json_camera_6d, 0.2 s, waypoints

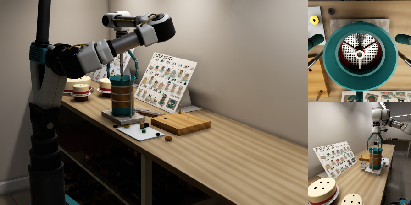R -158 -120 2191, 0 96 27, -4 -27 96, 144, tips 0 -78 199, 68 39 200, -68 39 200. Base. Camera 674, 0 -96 -26
{"arm": {"position": [-0.158, -0.120, 2.191], "rotation": [-0.999, 0.008, -0.040, -0.041, -0.265, 0.963], "gripper": 0.144, "thumb": [0.000, -0.078, 0.199], "index": [0.068, 0.039, 0.200], "middle": [-0.068, 0.039, 0.200]}, "base": [0.000, 0.000, 0.000]}

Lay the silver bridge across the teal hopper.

{"arm": {"position": [-0.158, -0.147, 2.184], "rotation": [-0.999, 0.009, -0.040, -0.041, -0.265, 0.963], "gripper": 0.144, "thumb": [0.000, -0.079, 0.199], "index": [0.068, 0.040, 0.200], "middle": [-0.068, 0.039, 0.200]}, "base": [0.000, 0.000, 0.000]}
